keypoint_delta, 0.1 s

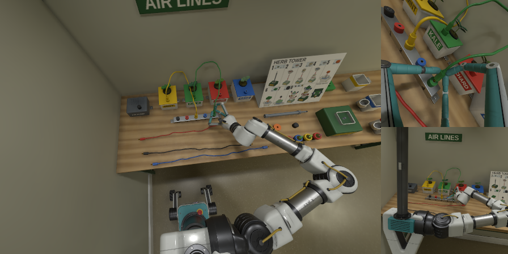R 132 788 428, -46 43 78, 79 -21 58, 8, tips 0 -16 166, 6 5 165, -5 5 166. Base. Camera 849, 0 93 36, 100 0 0

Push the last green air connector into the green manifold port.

R503502498505498504493503494t500506497i497497498m504495497 B500500500
